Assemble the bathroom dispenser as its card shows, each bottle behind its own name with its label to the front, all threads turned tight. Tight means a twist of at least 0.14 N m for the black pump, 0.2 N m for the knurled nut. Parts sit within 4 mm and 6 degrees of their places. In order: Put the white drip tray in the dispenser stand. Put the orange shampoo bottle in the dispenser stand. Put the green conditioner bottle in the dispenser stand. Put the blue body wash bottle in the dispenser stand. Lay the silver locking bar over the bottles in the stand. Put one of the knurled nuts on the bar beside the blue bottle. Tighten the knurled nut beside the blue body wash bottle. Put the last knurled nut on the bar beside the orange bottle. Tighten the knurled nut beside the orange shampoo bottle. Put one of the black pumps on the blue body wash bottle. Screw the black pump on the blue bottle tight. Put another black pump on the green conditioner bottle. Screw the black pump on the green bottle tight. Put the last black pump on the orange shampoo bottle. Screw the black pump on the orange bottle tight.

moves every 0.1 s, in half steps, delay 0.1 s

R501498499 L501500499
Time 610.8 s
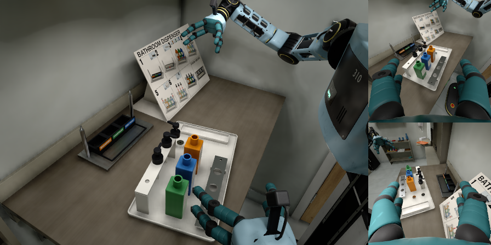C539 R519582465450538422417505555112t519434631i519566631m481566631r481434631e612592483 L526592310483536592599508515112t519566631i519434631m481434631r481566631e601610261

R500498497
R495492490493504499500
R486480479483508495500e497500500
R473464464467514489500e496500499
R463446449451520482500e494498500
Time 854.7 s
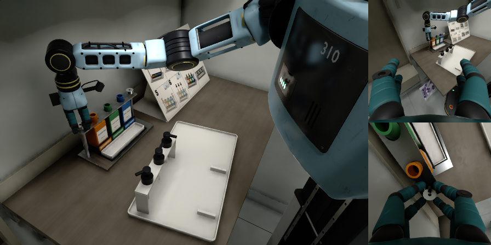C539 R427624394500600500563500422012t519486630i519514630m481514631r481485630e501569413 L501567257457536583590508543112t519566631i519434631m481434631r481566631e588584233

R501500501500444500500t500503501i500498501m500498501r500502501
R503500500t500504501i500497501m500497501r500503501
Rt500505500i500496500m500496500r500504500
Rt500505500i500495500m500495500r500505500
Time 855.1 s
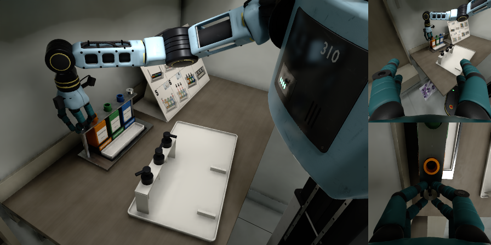C539 R427624394500600500590500457005t519490631i519511631m481510631r481489631e501568414 L501567257457536583590508543112t519566631i519434631m481434631r481566631e588584233

Rt500505500i500499500m500495500r500505500
Rt500502499i500497499m500498499r500502499
Rt500504497i500492496m500494496r500506496
Rt500506496i500488494m500490494r500510494
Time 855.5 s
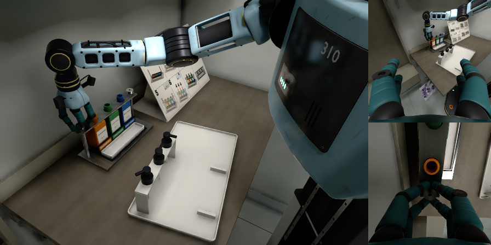C539 R427624394500600500590500457000t519494631i519509631m481507631r481493631e501568414 L501567257457536583590508543112t519566631i519434631m481434631r481566631e588584233

R501498501500508500500r500509495
R501498501499546501500t500506498i500489495m500490496r500509496
R501498501499590501500r500510496
R503498500501624501500t500505498i500491496m500492497r500507497
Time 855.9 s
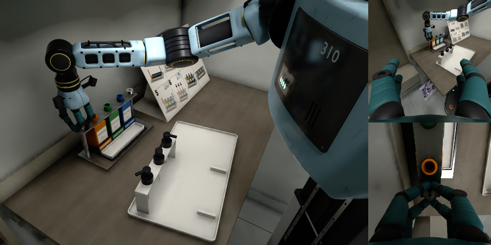C539 R427624394500600500584500446000t519496630i519506630m481504629r481496629e501568414 L501567257457536583590508543112t519566631i519434631m481434631r481566631e588584233

R503498500501640501500t499505498i500491496m500491496r500507497
R500498500500646500500t499506497i500490495m500490495r500508496
R500498500500648500500r500509496
R500498500500648500500e499506486
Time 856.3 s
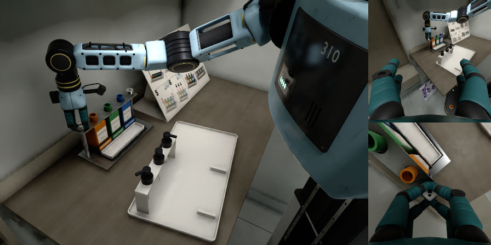C539 R427624394500600500522500403000t519497630i519504629m481504630r481497629e502571412 L501567257457536583590508543112t519566631i519434631m481434631r481566631e588584233

R500498500500648500500i500491496
R500498500500648500500
R500498500500648500500
R501498501501648501500
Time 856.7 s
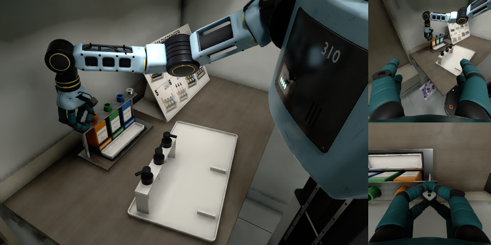C539 R427624394500600500443500418000t519496630i519503629m481503629r481497629e502572410 L501567257457536583590508543112t519566631i519434631m481434631r481566631e588584233

R501498501501648501500
R501498501501648501500
R503500500500648500500
R503500500500648500500
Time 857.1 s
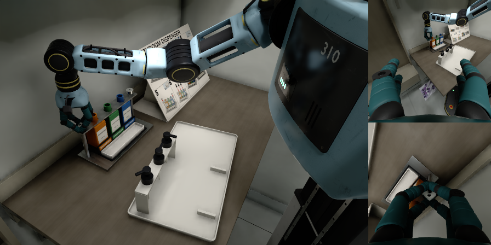C539 R427624394500600500401500488000t519496630i519503630m481503629r481497629e502574406 L501567257457536583590508543112t519566631i519434631m481434631r481566631e588584233

R501498499500648500500
R501498499501648501500
R501498499501648501500
R501498499501648501500
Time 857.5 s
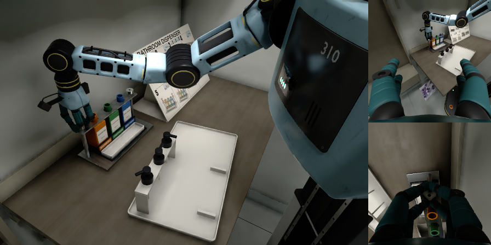C539 R427624394501600500424501565000t519496630i519503630m481504630r481497629e503576402 L501567257457536583590508543112t519566631i519434631m481434631r481566631e588584233

R501500499501640501500
R500498500501600501500t500503498i500496497m500495497r500504497
R500498500500556500500t500496500i500504500m500503500r500495500
Rt500491501i500509501m500509501r500489502
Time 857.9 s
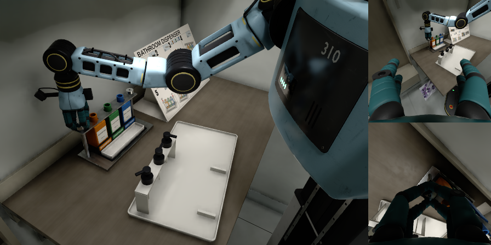C539 R427624394500600500485500599000t519496629i519503629m481504630r481498629e503577398 L501567257457536583590508543112t519566631i519434631m481434631r481566631e588584233

Rt500490502i500511502m500510502r500488503
Ri500510502m500509502r500489503
Ri500505501m500505501r500493502
Rt500499500i500501500m500502500r500498500
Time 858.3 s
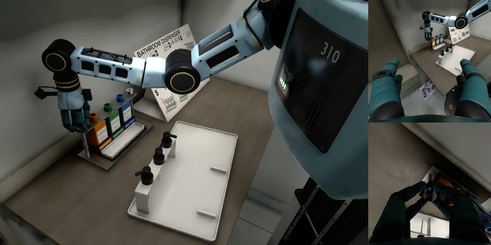C539 R427624393500600500490500600011t519486631i519514631m481514631r481486631e503577397 L501567257457536583590508543112t519566631i519434631m481434631r481566631e588584233

Rm500500499
Rt500501500m500499500
hold
Rr500501500
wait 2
R501500501500454500500t500498500i500501500m500501500r500499500
R501500501500406500500m500502500
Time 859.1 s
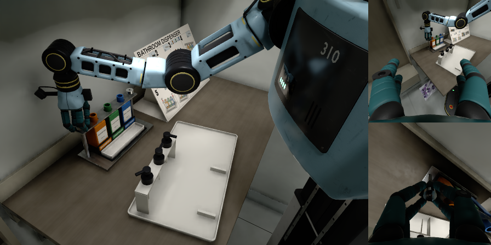C539 R427624394500600500489500599011t519487631i519514631m481514631r481486631e503577397 L501567257457536583590508543112t519566631i519434631m481434631r481566631e588584233

R503500503500368500500
R503500503500356500500m500501500
R503500503499352501500
R503500503497350500500
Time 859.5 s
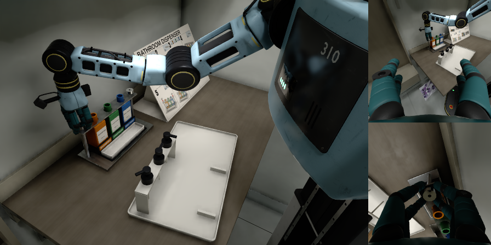C539 R427624394500600501427500569014t519485631i519515631m481515631r481485631e503577400 L501567257457536583590508543112t519566631i519434631m481434631r481566631e588584233

R501500501499350499500
R503500503499350499500
R504500504499350499500
R503500503499350499500t499499500
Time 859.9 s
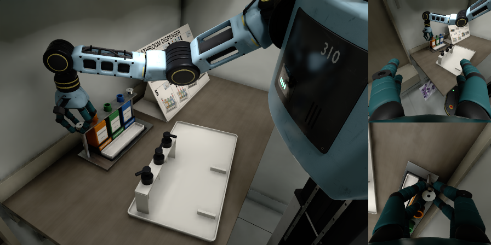C539 R427624393500600500400500491013t519486631i519515631m481515631r481485631e503575404 L501567257457536583590508543112t519566631i519434631m481434631r481566631e588584233

R503500503500350500500
R501500501500350500500
R501500501499350499500
R501500501499350499500
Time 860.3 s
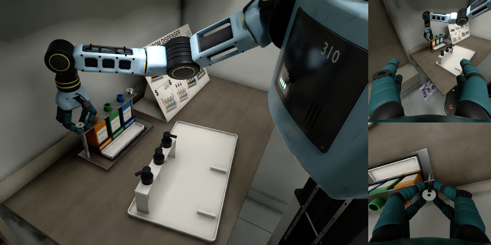C539 R427624394500600501441500419014t518485631i519515631m481515631r481485631e502573408 L501567257457536583590508543112t519566631i519434631m481434631r481566631e588584233

R501500501499350499500
R503500503500348500500
R503500503500348500500
R501500501500350500500
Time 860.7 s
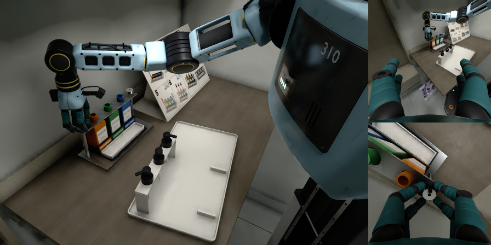C539 R427624394500600500522500402014t518485631i519515631m481515631r481485631e502571411 L501567257457536583590508543112t519566631i519434631m481434631r481566631e588584233

R501500501499350499500
R503500500499350499500t500501500
R504500501499350499500t500503499i500495498m500495498r500507498
R504500501500358500500t500506497i500490496m500490496r500513495
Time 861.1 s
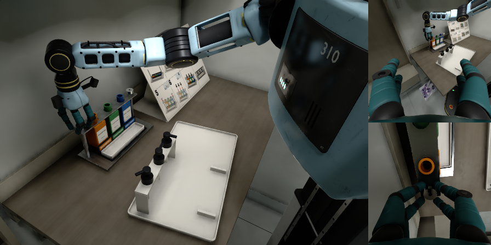C539 R427624393500600500588500452013t518486631i519515631m481515631r481481632e501568413 L501567257457536583590508543112t519566631i519434631m481434631r481566631e588584233

R503498503500396500500t500506498i500489496m500489496r500514495
R501498501499448501500t500505498i500491497m500491497r500510496
R501498501499512501500t500504499i500493497m500493497
R501498501499562501500t500502500i500496499m500495499r500504499
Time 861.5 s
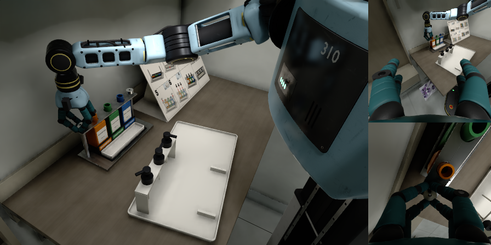C539 R427624394500600500600500503000t518492628i519506628m481507628r481494628e500567415 L501567257457536583590508543112t519566631i519434631m481434631r481566631e588584233

R501498501500594500500t500501500i500498500m500497499r500502500
R501498501500606500500m500496499r500503499
R501500501500610500500t500502500i500497499m500494498r500504499
R503500500500606500500t500502499i500496498r500504498
